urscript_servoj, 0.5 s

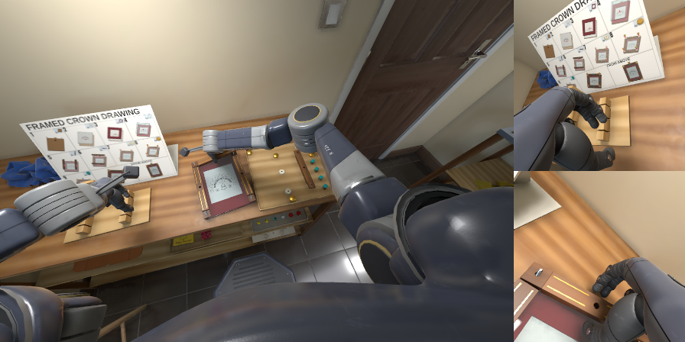R joints -4 76 -109 53 51 -48 72, 609 69 845, 0 0 -100, 99 16 0, 42, tips 15 18 124, 23 75 125, 6 76 126, -10 40 66, -21 39 60. L joints 83 95 -102 135 47 -76 91, 373 311 1000, 0 0 -100, -87 -50 0, 35, tips 15 -22 124, 24 -71 125, 7 -72 125, -10 -40 66, -21 -39 60. Torso joints 619. Base. Head -13 57. Camera 102 -14 1467, 52 -12 -84, -22 -97 0
servoj([-0.0614, 1.3247, -1.8995, 0.9286, 0.8870, -0.8375, 1.2561]) # right
rq_move(144) # right
set_thumb([0.015, 0.018, 0.124]) # right
set_index([0.023, 0.075, 0.125]) # right
set_middle([0.006, 0.076, 0.126]) # right
set_ring([-0.010, 0.040, 0.066]) # right
set_little([-0.021, 0.039, 0.060]) # right
servoj([1.4462, 1.6522, -1.7787, 2.3483, 0.8196, -1.3211, 1.5820]) # left
rq_move(163) # left
set_thumb([0.015, -0.022, 0.124]) # left
set_index([0.024, -0.071, 0.125]) # left
set_middle([0.007, -0.072, 0.125]) # left
set_ring([-0.010, -0.040, 0.066]) # left
set_little([-0.021, -0.039, 0.060]) # left
set_torso([0.619])
set_base([0.000, 0.000, 0.0000])
set_head([-0.2265, 0.9997])

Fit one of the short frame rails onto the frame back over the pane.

servoj([-0.1461, 1.3311, -1.9170, 0.8747, 0.8695, -0.9161, 1.2411]) # right
rq_move(181) # right
set_thumb([0.016, 0.026, 0.123]) # right
set_index([0.023, 0.071, 0.125]) # right
set_middle([0.006, 0.071, 0.125]) # right
set_ring([-0.010, 0.040, 0.065]) # right
set_little([-0.021, 0.039, 0.059]) # right
rq_move(162) # left
set_little([-0.021, -0.040, 0.059]) # left
set_base([0.000, 0.000, -0.0003])
set_head([-0.2251, 0.9988])
